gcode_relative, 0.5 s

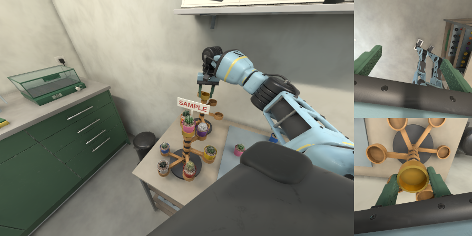R 576 -504 254, 0 0 -100, 65 76 0, 52. L 334 396 420, 0 0 -100, 26 -97 0, 110. Base. Head -32 40. Camera 150 -45 590, 65 -41 -64, -53 -85 0

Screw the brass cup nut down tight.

T1 G91 G1 X0.0 Y0.0 Z0.0 A0.4 B0.1 C-56.7 S44.5
